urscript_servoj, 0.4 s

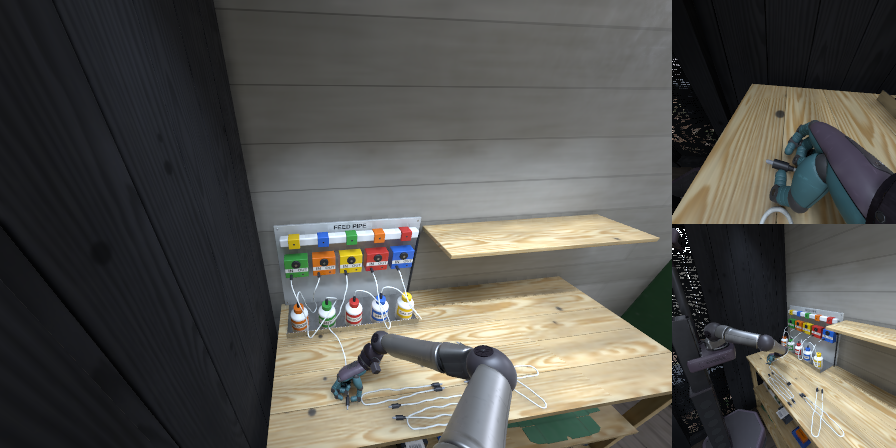R joints 49 99 56 82 -37 57 -63, 425 52 4, -52 13 -85, 24 97 0, 13, tips 18 27 107, 17 67 108, 6 43 74, -10 41 65, -22 40 58. Torso joints 832. Base. Camera 33 141 926, 87 -11 -47, -13 -99 0
servoj([0.8571, 1.7298, 0.9742, 1.4260, -0.6465, 0.9889, -1.0985])
rq_move(220)
set_thumb([0.018, 0.027, 0.107])
set_index([0.017, 0.067, 0.108])
set_middle([0.006, 0.043, 0.074])
set_ring([-0.010, 0.041, 0.065])
set_little([-0.022, 0.040, 0.058])
set_torso([0.832])
set_base([0.000, 0.000, 0.0000])

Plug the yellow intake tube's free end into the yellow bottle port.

servoj([0.8458, 1.6990, 1.0237, 1.3952, -0.6345, 1.0507, -1.0759])
set_middle([0.006, 0.044, 0.074])
set_ring([-0.010, 0.040, 0.066])
set_little([-0.021, 0.039, 0.060])
